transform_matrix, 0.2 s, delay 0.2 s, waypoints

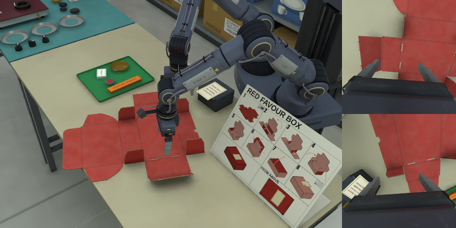R 464 -70 115, 0 0 -100, 98 -21 0, 110. L 590 175 110, 6 0 -100, -7 -100 0, 110. Base. Camera 833 1059 1052, -22 -71 -67, -96 28 1
right matrix: 0.209 0.978 0.000 0.464 0.978 -0.209 -0.001 -0.070 -0.001 0.000 -1.000 0.115; gripper: 0.110
left matrix: 0.995 -0.071 0.065 0.590 -0.071 -0.997 -0.004 0.175 0.065 0.000 -0.998 0.110; gripper: 0.110
base: 0.000 0.000 0.000

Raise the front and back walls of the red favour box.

right matrix: 0.086 0.996 -0.001 0.455 0.996 -0.086 0.000 -0.074 0.000 -0.001 -1.000 0.114
left matrix: 0.995 -0.072 0.066 0.591 -0.072 -0.997 -0.006 0.166 0.066 0.001 -0.998 0.109
base: 0.000 0.000 -0.001
